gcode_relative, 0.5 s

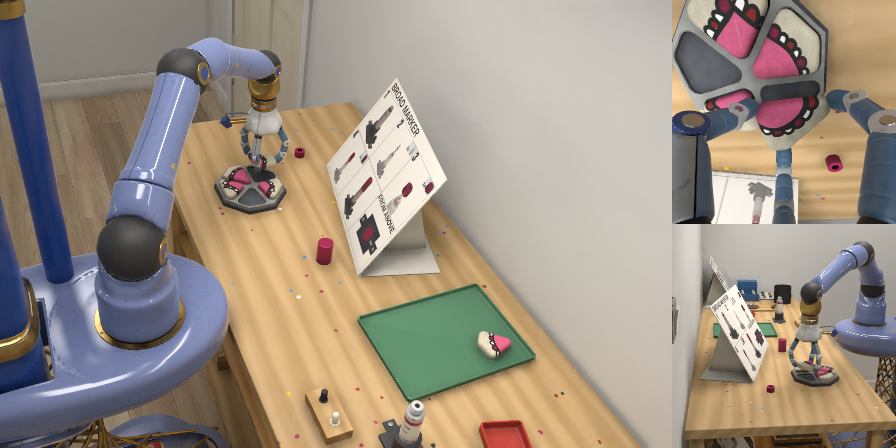R 448 446 67, 1 -1 -100, 59 81 0, 69, tips 0 -36 146, 46 27 147, -33 19 147. Base. Camera -48 -885 1053, 37 68 -64, 91 -40 10

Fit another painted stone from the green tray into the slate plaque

G91 G1 X-2.1 Y-1.8 Z-24.9 A0.5 B0.1 C-0.8 S54.0
